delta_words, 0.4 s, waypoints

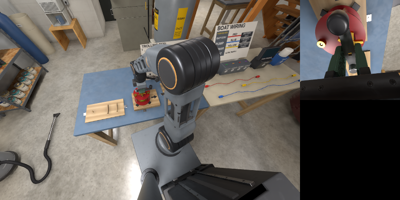R -57 531 414, 0 100 0, 22 0 -98, 21. Base. Head -22 58. Camera 1536, 0 85 53, 100 0 0

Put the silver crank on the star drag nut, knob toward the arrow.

R down 11 tipaway 0 close 21 B500500500
